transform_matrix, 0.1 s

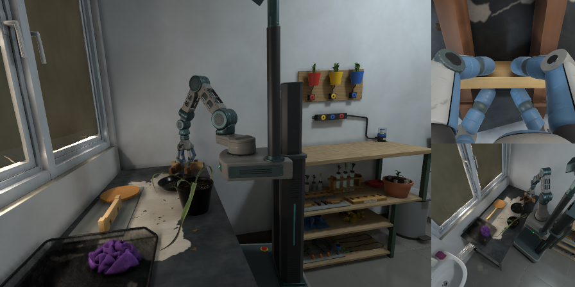R 406 -340 46, 0 -1 -100, 54 -84 1, 36, tips 0 -27 157, 27 0 157, 0 28 157, -28 0 157. Base. Camera 161 1067 424, 3 -98 -18, -100 -2 -5
matrix: 0.839 0.544 0.005 0.406 0.544 -0.839 -0.008 -0.340 0.000 0.009 -1.000 0.046; gripper: 0.036; thumb: 0.000 -0.027 0.157; index: 0.027 0.000 0.157; middle: 0.000 0.028 0.157; ring: -0.028 0.000 0.157
base: 0.000 0.000 0.000

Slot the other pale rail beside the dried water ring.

matrix: 0.839 0.544 0.005 0.406 0.544 -0.839 -0.008 -0.337 0.000 0.009 -1.000 0.059; gripper: 0.038; thumb: 0.000 -0.028 0.157; index: 0.028 0.000 0.157; ring: -0.029 0.000 0.157
